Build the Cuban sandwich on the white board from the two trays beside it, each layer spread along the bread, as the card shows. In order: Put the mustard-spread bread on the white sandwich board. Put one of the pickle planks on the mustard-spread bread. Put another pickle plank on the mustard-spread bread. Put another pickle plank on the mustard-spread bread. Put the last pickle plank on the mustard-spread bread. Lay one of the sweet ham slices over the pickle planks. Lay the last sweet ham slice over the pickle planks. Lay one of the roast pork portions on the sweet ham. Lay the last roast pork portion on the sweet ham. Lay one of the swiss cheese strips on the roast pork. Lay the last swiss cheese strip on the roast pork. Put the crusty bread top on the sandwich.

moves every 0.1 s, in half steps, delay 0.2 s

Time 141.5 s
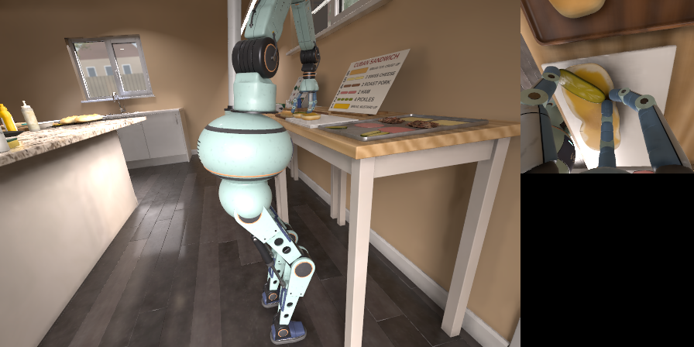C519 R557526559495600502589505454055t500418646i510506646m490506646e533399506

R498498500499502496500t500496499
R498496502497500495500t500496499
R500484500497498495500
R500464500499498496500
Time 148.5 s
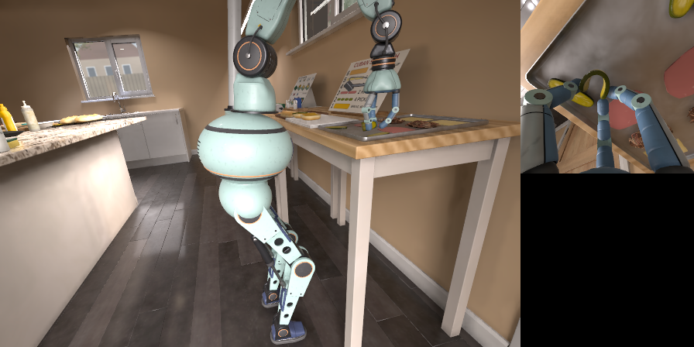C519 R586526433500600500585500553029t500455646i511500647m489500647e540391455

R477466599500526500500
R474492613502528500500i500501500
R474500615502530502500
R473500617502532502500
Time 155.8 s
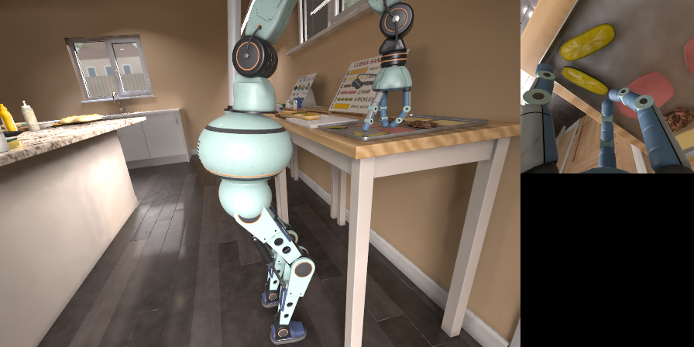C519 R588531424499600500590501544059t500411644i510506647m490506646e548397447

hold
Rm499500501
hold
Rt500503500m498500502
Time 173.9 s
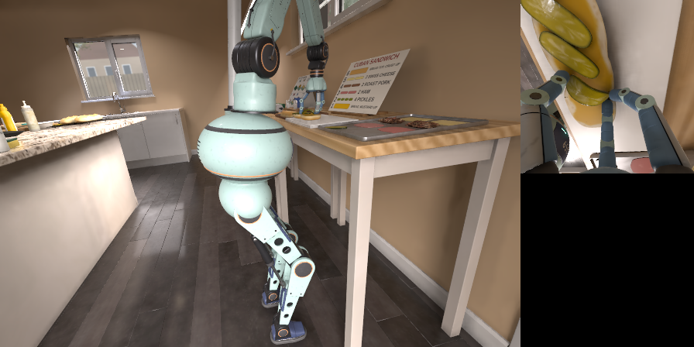C519 R562526539495600503589505454046t500431649i510506646m490506647e534394496

Rt500495499
Rt500494499
Rt500494499
Rt500495499
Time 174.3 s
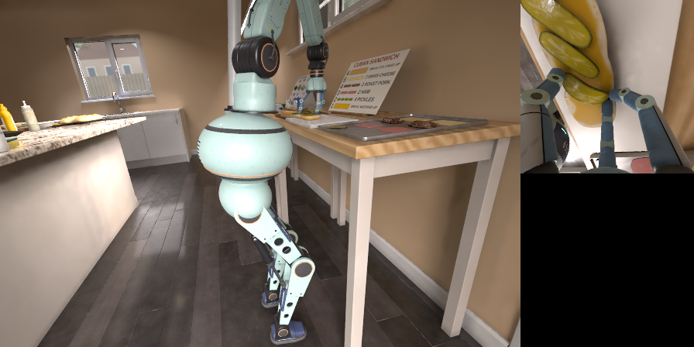C519 R562526539495600503589505454051t500423648i510506646m490506646e534394496

Rt500494498
Rt500493498
Rt500494498
Rt500496498
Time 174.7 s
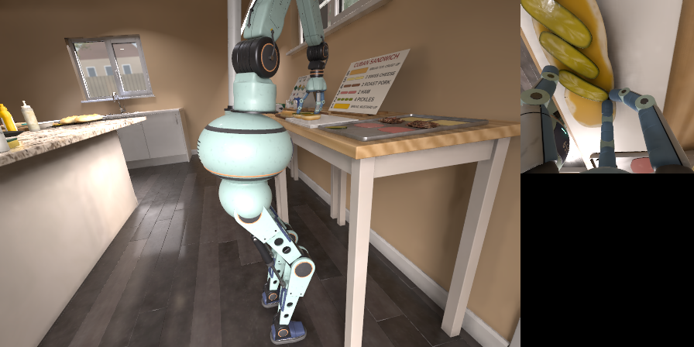C519 R562526539495600503589505454058t500413645i510506646m490506646e534394496

hold
R500498500498500498500t500499500
hold
R500498500499500496500
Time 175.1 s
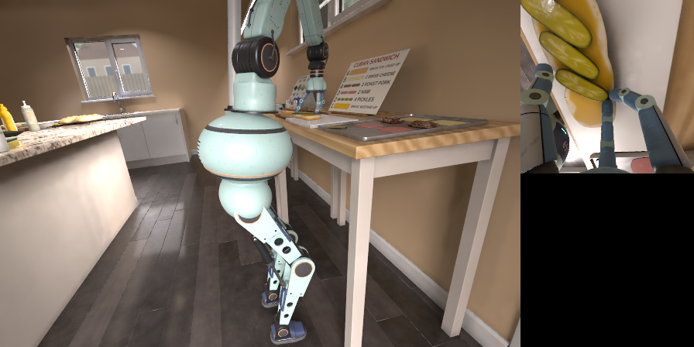C519 R562525539496600502589504454060t500410644i510506646m490506646e534394496

R500496500499500496500t500501500
R498482500497500495500
R499468496
R504462474498500498500
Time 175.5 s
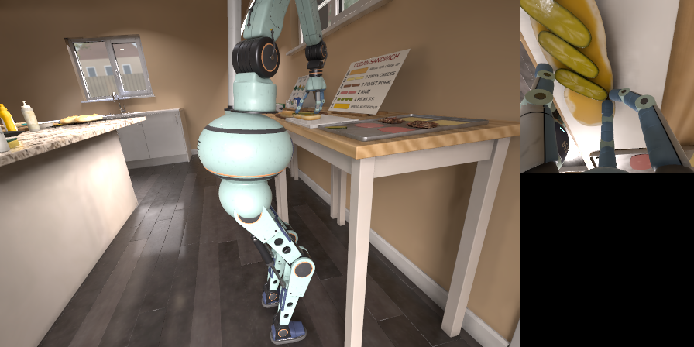C519 R562523538499600500589501454059t500411644i510506646m490506646e532393495

R510466445
R513480413500502500500
R515492389500504500500
R517498379
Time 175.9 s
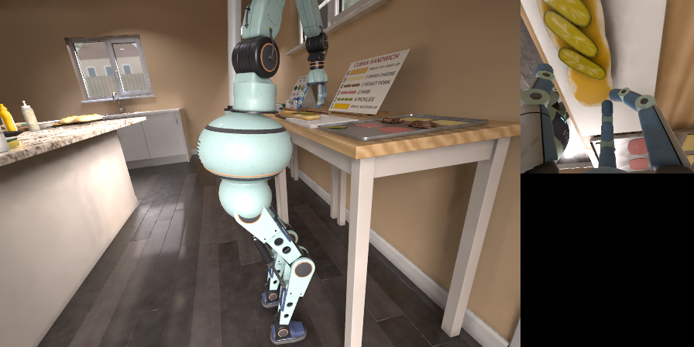C519 R564517524500600501588500453059t500411644i510506646m490506646e527388485

R518500375498502500500
R519500378498502500500
R518500375498502500500
R518502375498502500500
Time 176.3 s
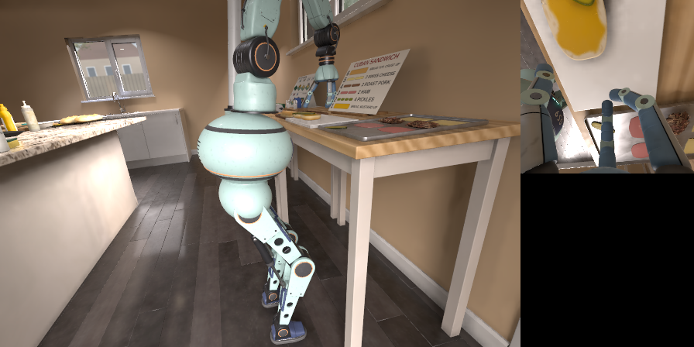C519 R568517497500600501587501451059t500411644i510506646m490506646e523384474

R519504378498504500500
R518520387
R513536405
R510540429496500499500
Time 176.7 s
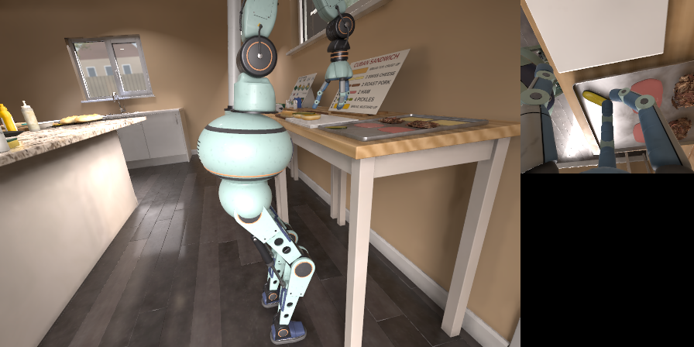C519 R571520472500600502586501450059t500411644i510506646m490506646e523384468

R507536450
R502520476
R501506494
hold
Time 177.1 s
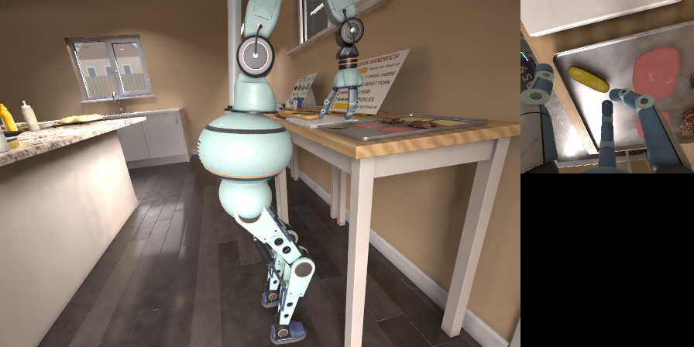C519 R572525463500600501586501450059t500411644i510506646m490506646e531387466

hold
hold
R502514498
R505526497
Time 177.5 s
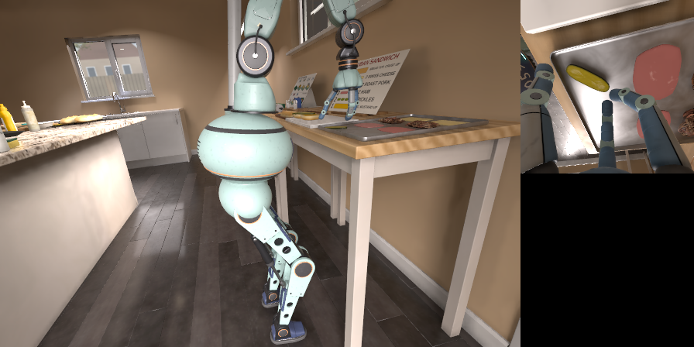C519 R572525463500600500586500450059t500411644i510506646m490506646e531387466

R505528497
R503526496502500502500
R500522498
R500516500500500500500
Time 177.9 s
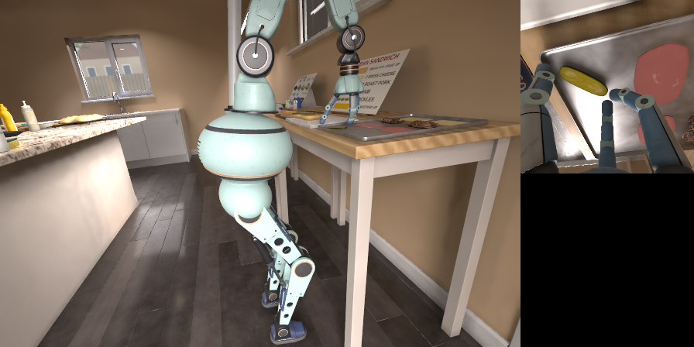C519 R573531463499600501586501450059t500411644i510506646m490506646e538390465

hold
Rt500499499
R500504500t500497499m500500501
hold
Rt500506502
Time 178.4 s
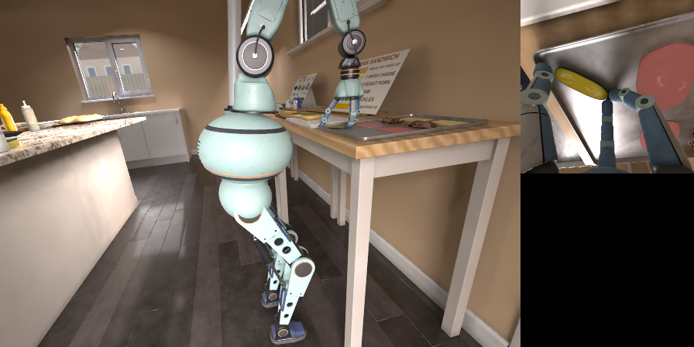C519 R573533463499600501586501450060t500409643i510506646m490506646e540391465

Rt500508503
Rt500508504m498502502
hold
Rm497501502
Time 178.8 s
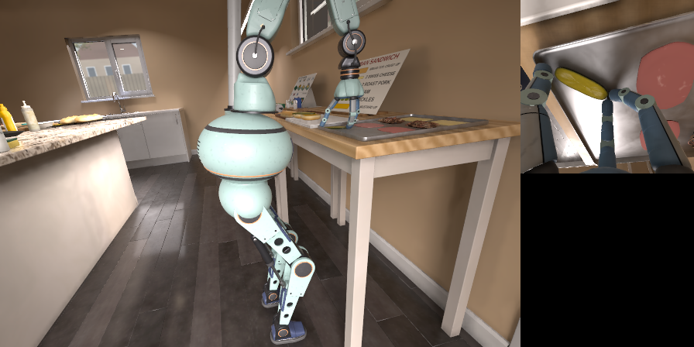C519 R573533463498600501586502450059t500411644i510506646m491506647e540391465

Rm496500501
hold
Rm495500501
hold
R500504500
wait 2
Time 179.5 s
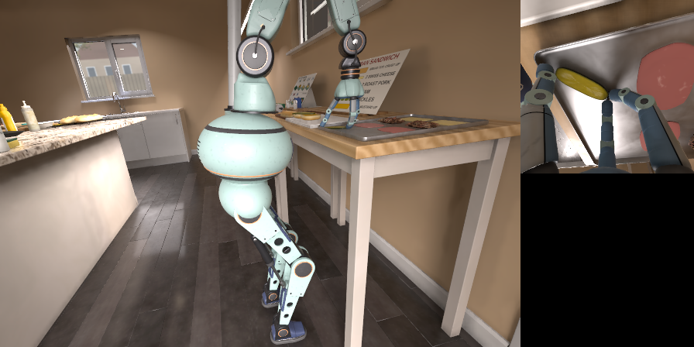C519 R573533463498600501587502450059t500412645i510506646m489506647e540391465

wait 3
R500504500500500500500
R502502500502500502500
hold
Rm502500500
Rm504501500
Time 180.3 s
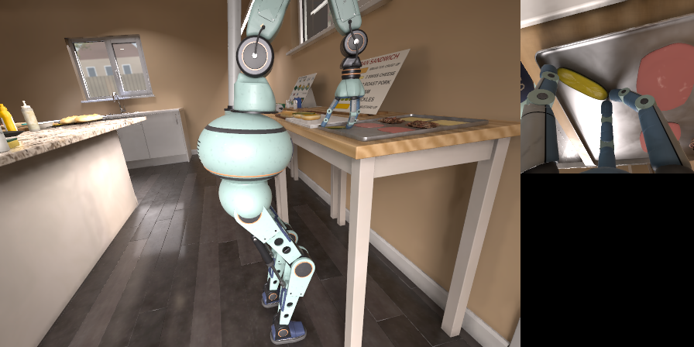C519 R573533463497600502586504450057t500416647i510506646m488505646e541391465

Rm505501500
Rt500497497m504502501
Rt500502500
Rt500509502m498502501
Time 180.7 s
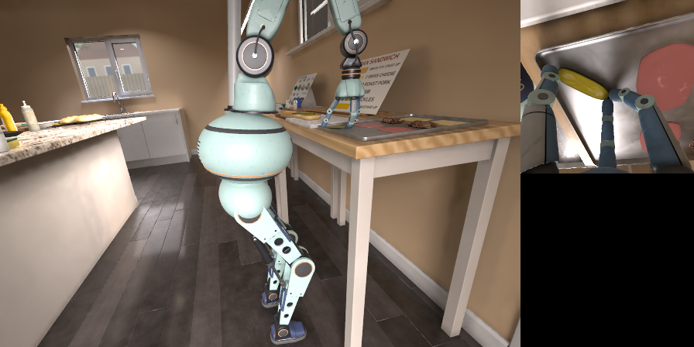C519 R573533463497600502586504450055t500415646i510506646m493506646e541391465

Rt500514504m494501501
Rt500513503m491501501
Rt500513502m491499500
Rt500512502m491499501
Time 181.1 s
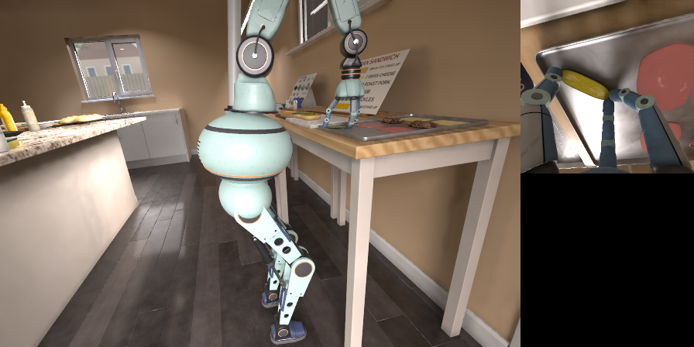C519 R573533463497600502586504450050t500425648i510507646m491507646e541391465

Rt500513501m494498501
Rt500513501i501499500m499498501
Rt500511500m505499501
Rt500510499m508501500
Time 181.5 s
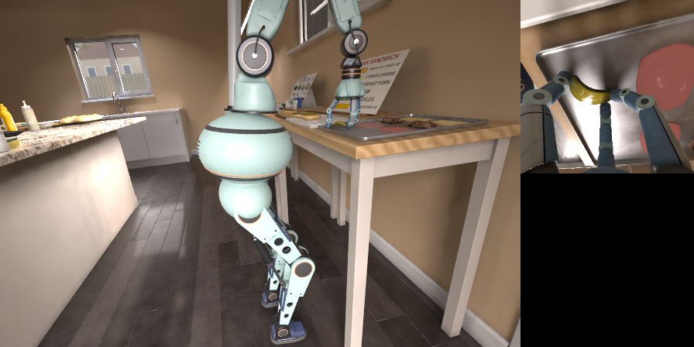C519 R573533463497600502586504450044t500438650i510507646m485505647e541391465

Rt500509498m510504500
Rt500509498i499500500m511505499
Rt500508498m508504499
Rm502501500
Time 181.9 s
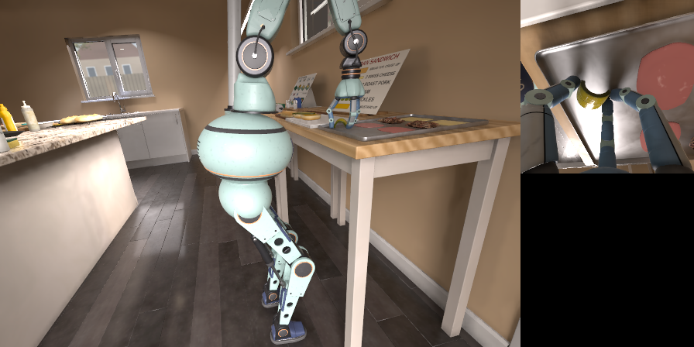C519 R573533463497600502587504450032t500450648i511507646m495508647e541391465

Rm494498500
Rm489494500
Ri501500500m489494500
Rm494498500
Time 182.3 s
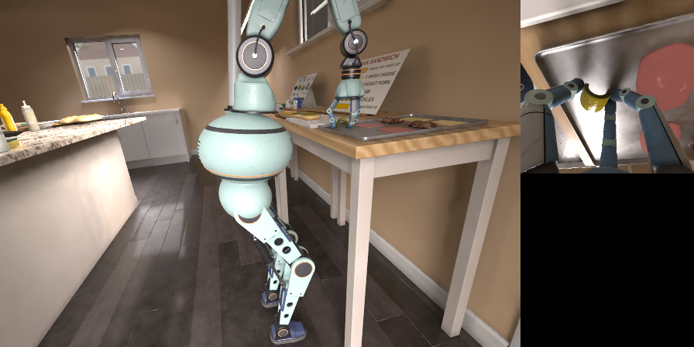C519 R573533463497600502587504450030t500454647i510507646m492506646e541391465

R498500500500500498500m499502501
R498498500498500498500m503505502
R500492500496500497500m506506501
R500486500497500495500m508506501
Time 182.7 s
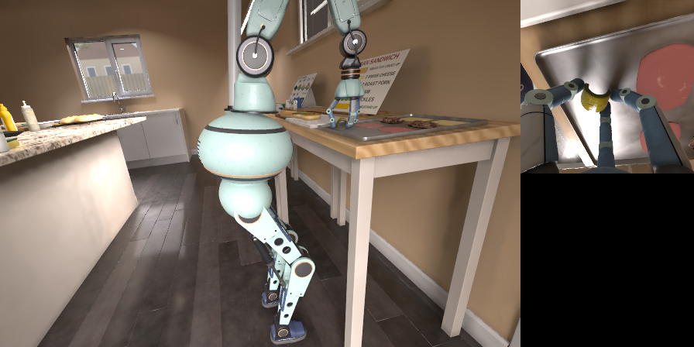C519 R573532463498600501587502450032t500454647i511508646m489507647e540391465

R500474500i499500500m503501500
R500462500m499497499
R500470500m497496499
R500488500
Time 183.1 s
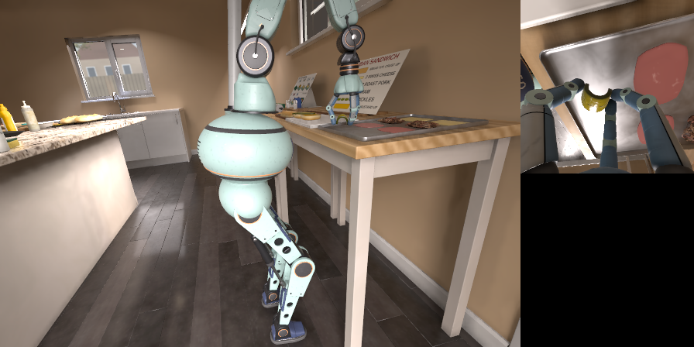C519 R573526463500600500587500450031t500454647i511508647m492508647e534387465

Rm498499500
Rm499499500
hold
hold
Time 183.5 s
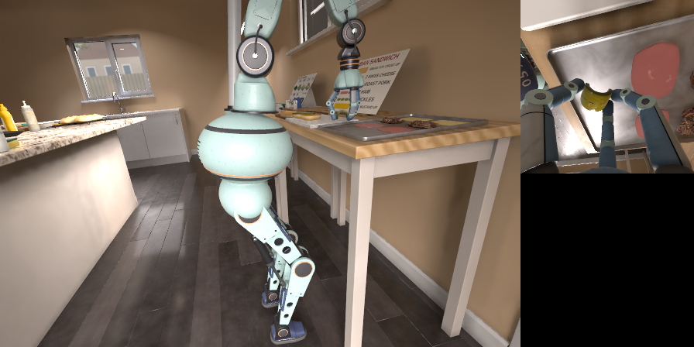C519 R573526463500600500587500450031t500454647i511508647m490506647e532387465

R499484506
R498464514
R493456539
R490458571
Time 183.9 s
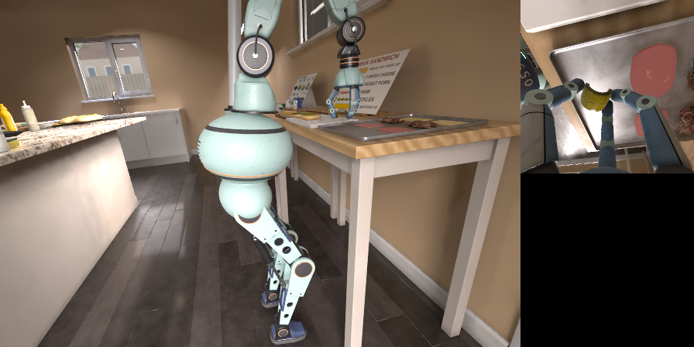C519 R573520465500600500586500450031t500454647i511508647m490506647e528385466

R485472597500498500500
R481490610502496500500
R482498617
R481500621
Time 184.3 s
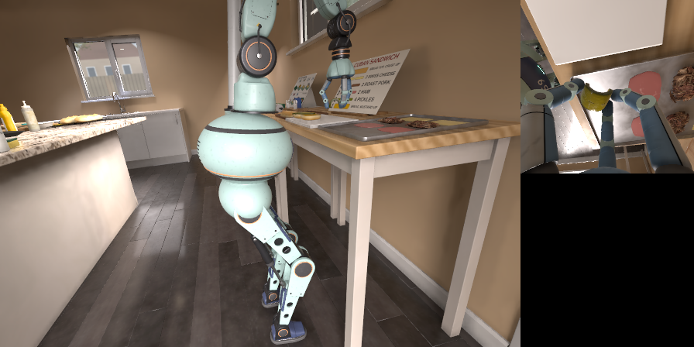C519 R569516486500600499587499451031t500454647i511508647m490506647e520383469

R479502618502498502500
R479502618502496502500
R479502618
R480506612504498501500
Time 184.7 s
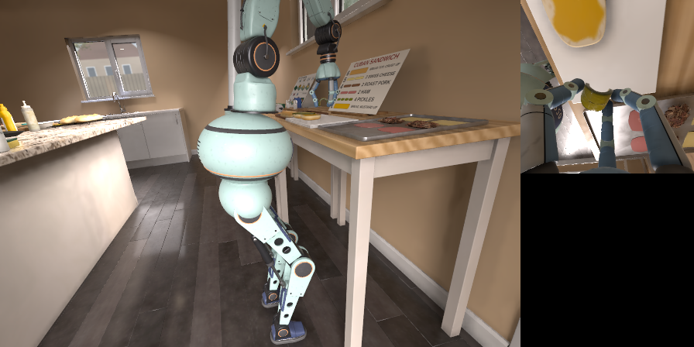C519 R565515512500600499588499453031t500454647i511508647m490506647e524385477

R485524587505498505500
R490546555507500509500
R497550528
R501538508504500503500
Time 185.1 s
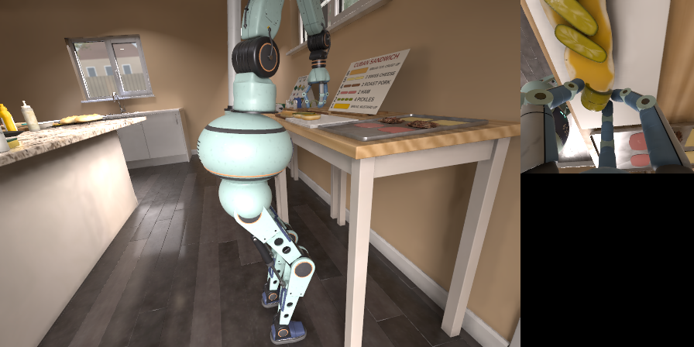C519 R562520528497600501588503453031t500454647i511508647m490506647e530389487

R498520500
hold
R500502500
hold
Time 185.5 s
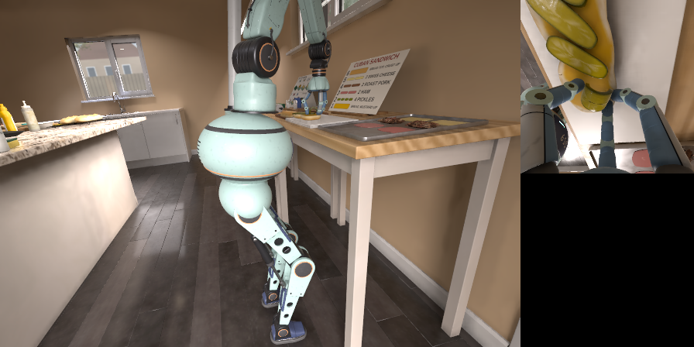C519 R562525529496600502588505454031t500454647i511508647m490506647e533391491

hold
hold
Rt500493500
Rt500485500
Rt500491501
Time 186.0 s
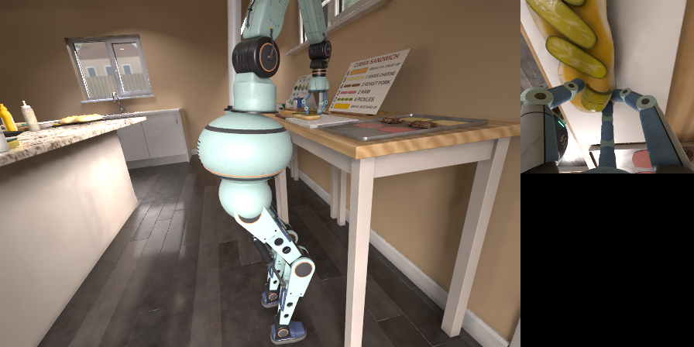C519 R562526529496600502588505454031t500454647i511508647m490506647e533392491

Rt500494501
Rt500496501
Rt500495501
Rt500495501
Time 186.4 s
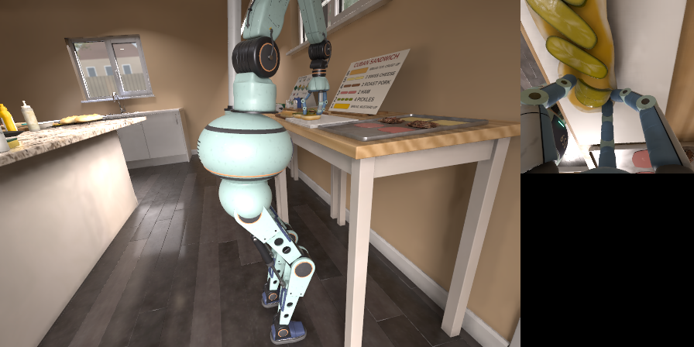C519 R562526529496600502588505454040t500441648i511508647m490506647e533392491

Rt500495501
Rt500494500
Rt500494500
Rt500493500
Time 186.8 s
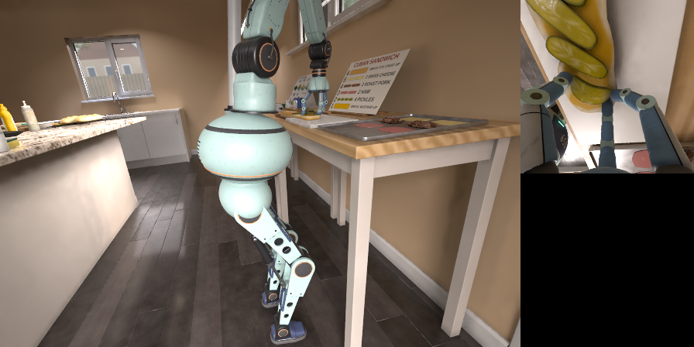C519 R562526529496600502588505454045t500434649i511508647m490506647e533392491

Rt500494499
Rt500493499
Rt500493498
Rt500494499
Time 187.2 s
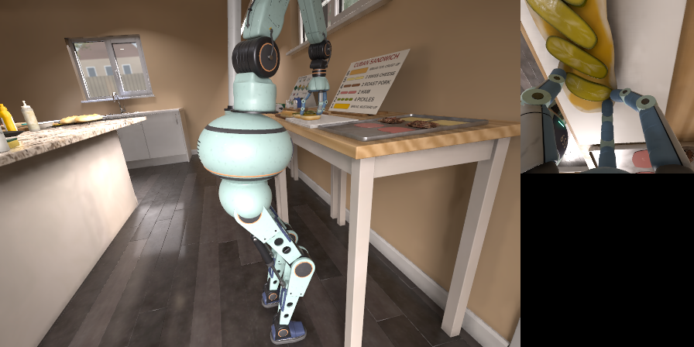C519 R562526529496600502588505454051t500425648i510508647m490506647e533392491

Rt500494498
Rt500494498
Rt500493498
Rt500495498
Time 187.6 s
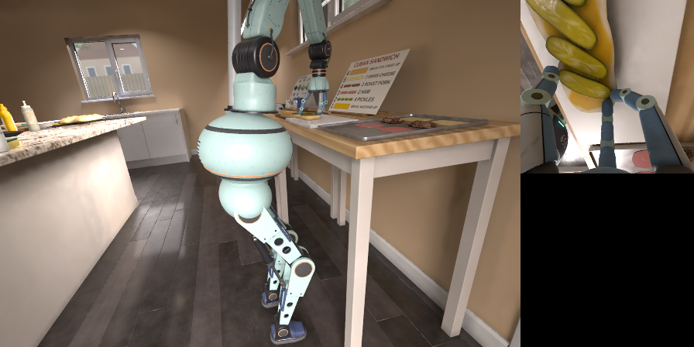C519 R562526529496600502588505454056t500416646i510508647m490506647e533392491

Rt500499499
Rt500501500
R500498500t500500499
R500498500498500498500t500499500
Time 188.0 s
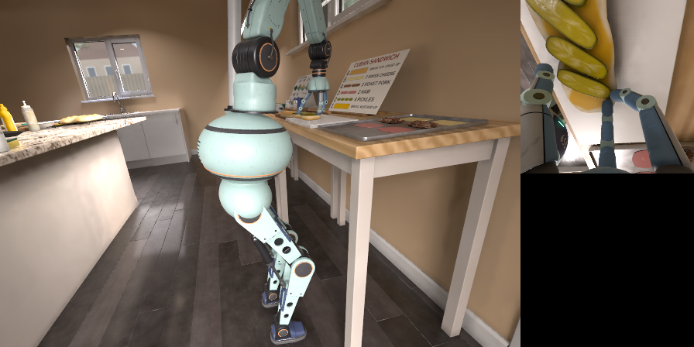C519 R562526529496600502588505454060t500412644i510508647m490506647e533392491

hold
R500498500498500498500
R500498500498500498500
R498496500499500496500
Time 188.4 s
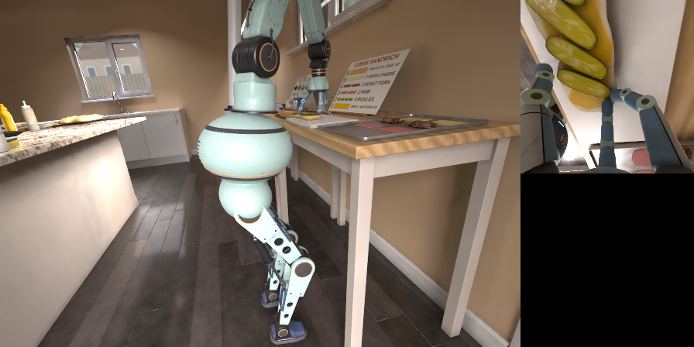C519 R562525529497600502588503453060t500410644i510508647m490506647e533391491

R500492502499500496500
R500474502
R500456500
R500450500
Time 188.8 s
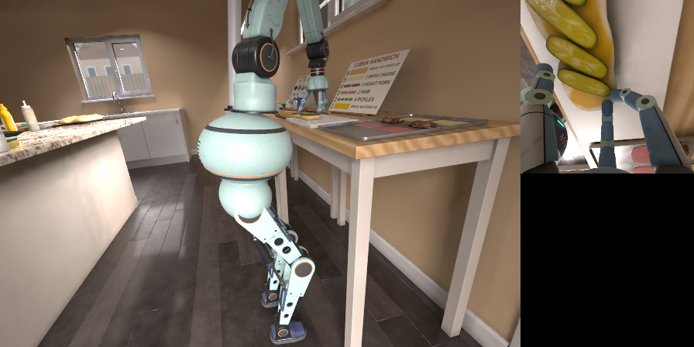C519 R562523529500600500588501453060t500411644i510508647m490506647e530390489

R500454500
R500472500
hold
hold
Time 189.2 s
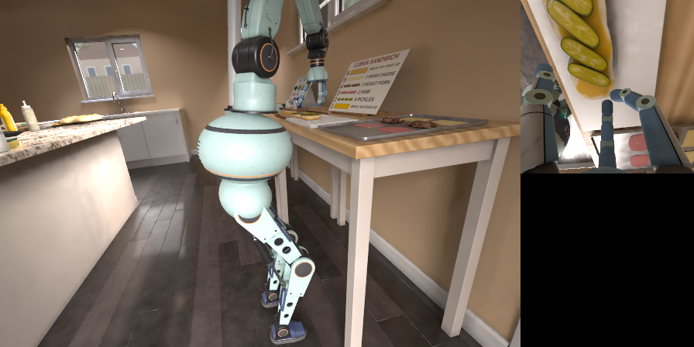C519 R562513529500600501589501453060t500411644i510508647m490506647e525387484

R512502478498492500500t500509502i511505500m490506500
R527504452498484500500t500519502m488507500
R541508426500476500500t500517501i510504500
R551512405500470500500t500518500
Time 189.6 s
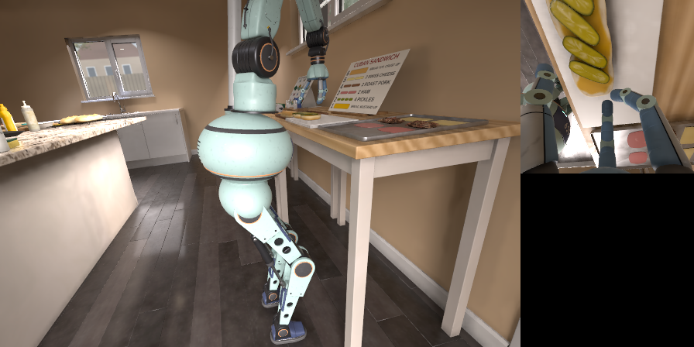C519 R565514524500600500591500459063t500421647i517511646m483510647e526386482

R560514391500464498500t500521500i502501500
R565516381500462498500t500520500
R565514381498462498500t500515500
R565514381498460500500t500512500
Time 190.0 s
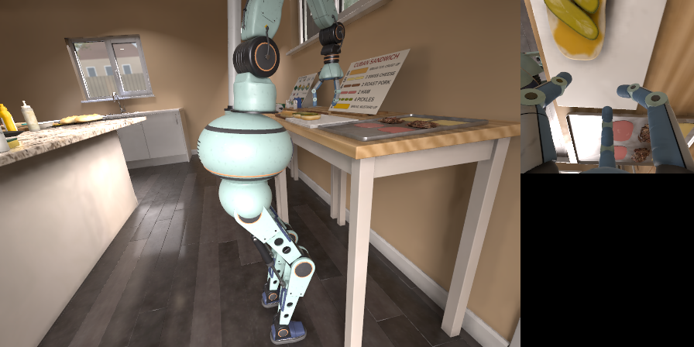C519 R575516505500600501598501480055t500444647i522513646m478513647e529387476

R563514385498462500500t500512500
R557514392498466498500t500512500
R545512415496472497500t500513500
R533508441496480499500
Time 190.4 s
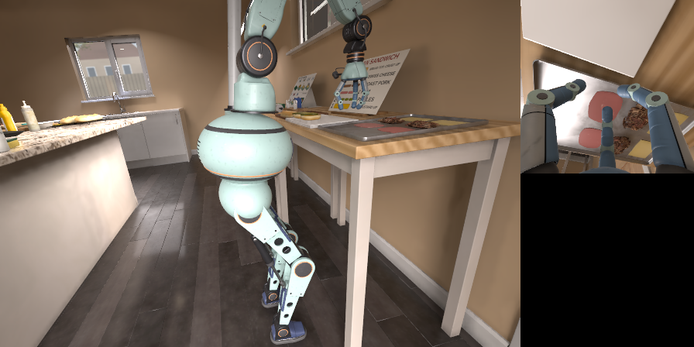C519 R589519480499600501600501508044t500461647i522513647m478513647e537389470

R518504469498490500500t500505498i493496497m507496497
Rt500505500i500500501m500500499
Rt500507498i494496498m507496497
Rt500512496i487493494m513493494
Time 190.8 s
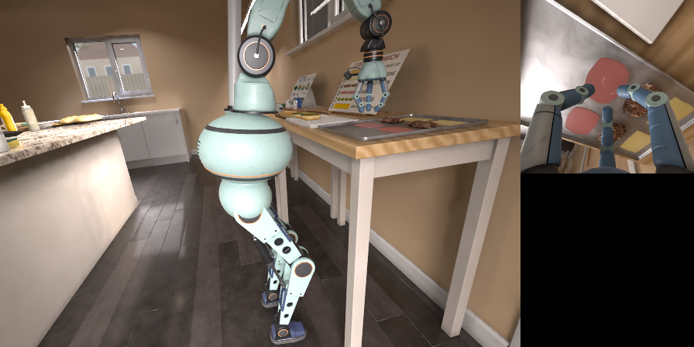C519 R595520469500600501598500520032t500472646i519511645m481511645e541391467

Rt500500501i503502501m497502502
Rt500496502
Rm490505504
Ri504502501
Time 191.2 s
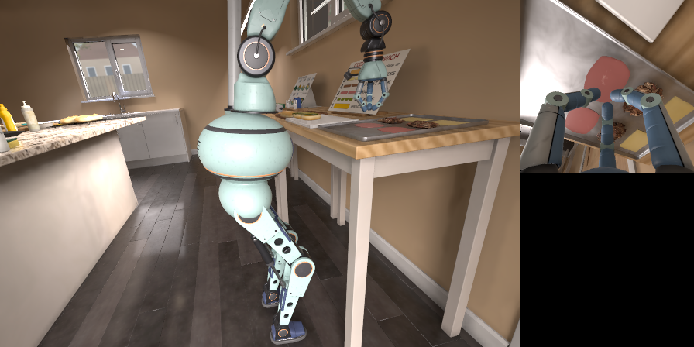C519 R595520469500600500598500520023t500478645i516509645m485509645e540391467

R500504500
R498520500500498500500
R498538500
R498550500
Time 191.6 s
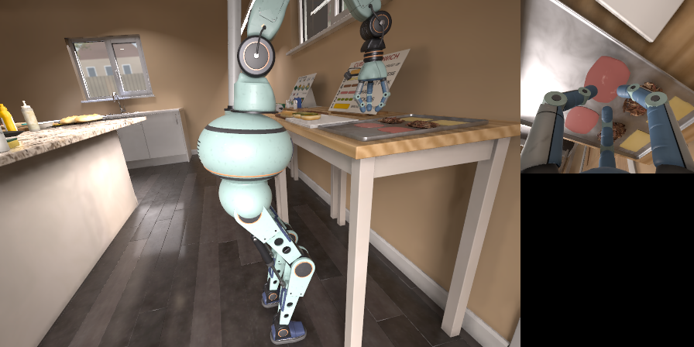C519 R595521469500600500598500520034t500475646i522513647m478512647e542391467

R500548500
R500538500
R500526500
R498514500
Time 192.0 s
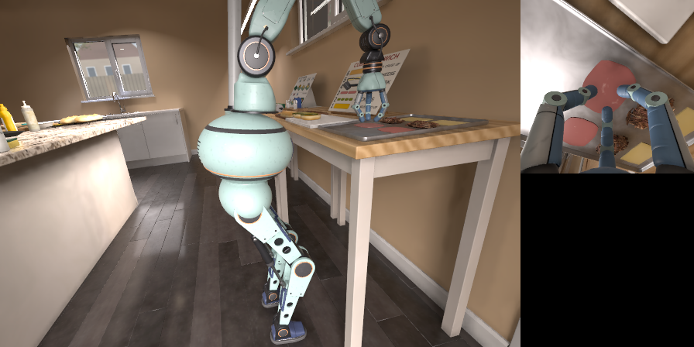C519 R594532469500600500598500521035t500475646i522513647m478512647e549396468

R498512500
hold
hold
Rt500511501i491495501m510495501
hold
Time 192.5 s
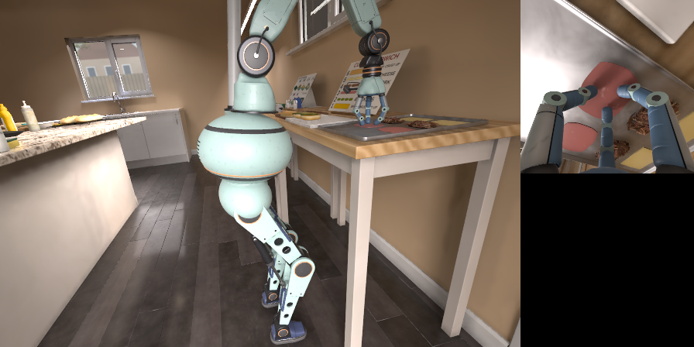C519 R594532469500600500598500521035t500475646i522513646m478512646e550396468

Rt500498500i489494500m499501500
Rt500506497i492495496m508495496
Rt500511495i488493493m514492493
Rt500516494i485491491m519489491
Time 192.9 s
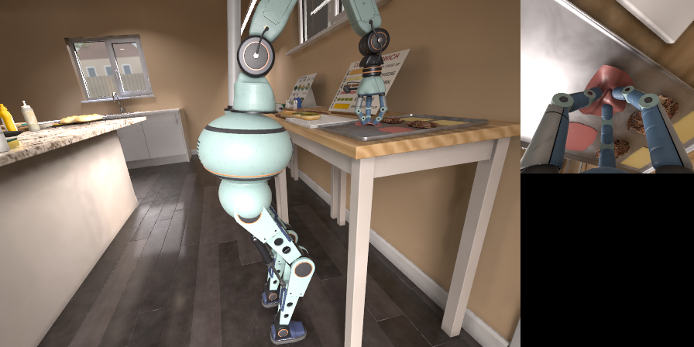C519 R595532469500600500598500521020t500481646i513507646m483509646e550396468

Rt500511496i489493493m514492493
Ri490494494
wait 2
R504486501
R504462503
